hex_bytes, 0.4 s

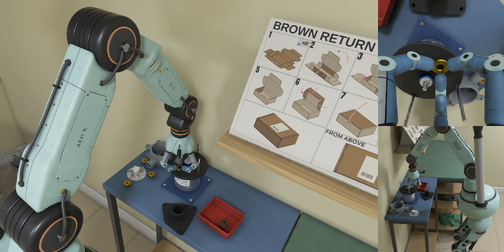R -7 711 726, 0 100 0, -85 0 53, 20, tips 0 -19 132, 15 9 132, -15 8 132. Base. Camera 834, 2 59 80, 100 -4 0

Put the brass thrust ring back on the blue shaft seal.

66D7EE557800800800F77800800800800800800800800800800800800
